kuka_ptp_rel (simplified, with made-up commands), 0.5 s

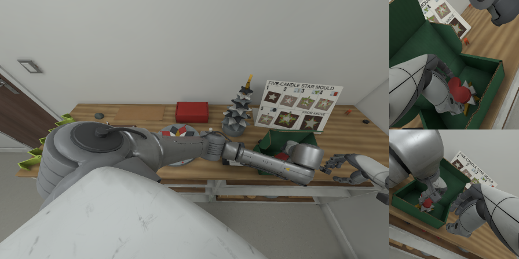R joints 22 68 -34 128 49 -52 28, 577 -282 205, 12 8 -99, 84 53 14, 29, tips 15 28 134, 24 74 136, 6 74 135, -12 74 131. L joints 51 -1 -66 75 7 -87 82, 636 -156 84, 3 1 -100, -100 -8 -3, 45, tips 12 -8 134, 17 -89 136, 7 -48 68, -11 -46 60. Torso joints 844. Base. Head 36 51. Camera 118 41 696, 51 37 -78, 59 -81 0

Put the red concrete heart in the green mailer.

R: PTP_REL {A1 0.09, A2 0.08, A3 0.04, A4 0.02, A5 0.16, A6 -0.03, A7 0.00}
R: GRIP(29.9)
L: PTP_REL {A1 1.12, A2 0.35, A3 -3.59, A4 -4.41, A5 3.74, A6 4.53, A7 2.36}
L: GRIP(29.2)
SET_torso({t1 -1.0})
